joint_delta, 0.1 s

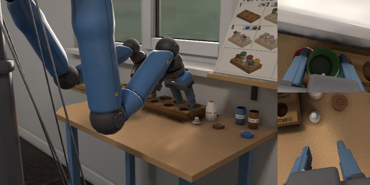R joints -7 0 126 -3 -98 4, 496 -177 120, 47 1 -88, 2 -100 0, 48. L joints -7 20 92 -5 -71 7, 693 161 118, 67 0 -74, 0 -100 0, 55. Torso joints 620. Base. Camera -406 -889 447, 66 70 -25, 72 -69 -1

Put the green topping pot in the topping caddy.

L453520455467521548494 B500500500
